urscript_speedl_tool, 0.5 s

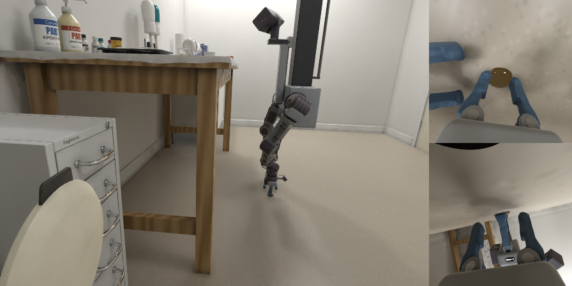R 391 739 1558, -14 55 -82, 98 0 -18, 60. L 379 750 1494, 0 100 0, -17 0 -99, 32. Base. Camera 765, 1 28 96, 100 -3 0

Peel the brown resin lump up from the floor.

speedl(in_tool([0.000, 0.000, 0.000, 0.00, 0.00, 0.00]), a=5) # right
rq_move(44) # right
speedl(in_tool([0.000, 0.004, -0.011, 0.00, -0.02, 0.00]), a=5) # left
rq_move(57) # left
set_base([0.000, 0.000, 0.000])
